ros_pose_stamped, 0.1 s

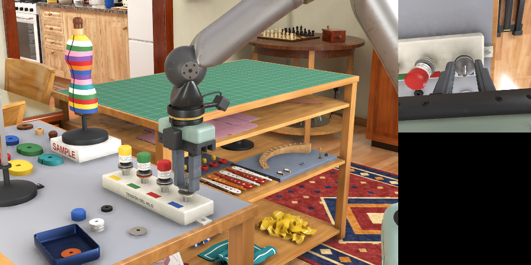R 513 137 69, 0 0 -100, -87 50 0, 31. Base. Camera 207 1084 465, 27 -92 -29, -96 -28 0
pose: {position: {x: 0.5134, y: 0.1375, z: 0.0692}, orientation: {x: -0.502, y: 0.865, z: -0.001, w: 0.001}}
gripper: {position: 0.0314}
base: {forward: 0.0000, left: 0.0000, turn_left: 0.000}

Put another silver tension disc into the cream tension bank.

pose: {position: {x: 0.5136, y: 0.1365, z: 0.0632}, orientation: {x: -0.501, y: 0.865, z: 0.000, w: 0.001}}
gripper: {position: 0.0012}
base: {forward: 0.0000, left: 0.0001, turn_left: 0.000}
